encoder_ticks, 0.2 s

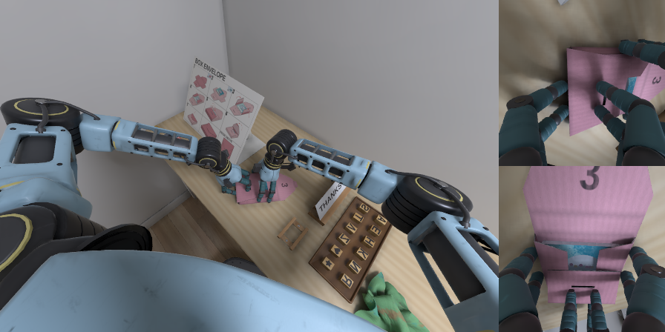R joints 70 7 -91 78 -100 73 43, 428 78 23, -9 19 -98, -89 -45 0, 112, tips 19 -62 131, 19 67 131, -19 62 132, -19 -62 132. L joints 87 60 -117 123 -110 46 3, 391 149 26, 14 -31 -94, 40 -85 34, 34, tips 19 25 131, 19 -25 131, -19 -25 131, -19 25 131. Torso joints 677. Base. Camera 122 24 586, 54 18 -82, 31 -95 0
2843,2130,1007,2932,909,2882,2543,112,19,-62,131,19,67,131,-19,62,132,-19,-62,132,3042,2729,711,3451,799,2576,2086,34,19,25,131,19,-25,131,-19,-25,131,-19,25,131,677,0,0,2048

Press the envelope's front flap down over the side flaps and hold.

2843,2130,1007,2932,908,2880,2543,112,19,-81,123,19,82,124,-19,81,124,-19,-81,124,3042,2727,711,3450,799,2577,2087,34,19,24,130,19,-25,131,-19,-23,131,-19,25,130,677,0,0,2048
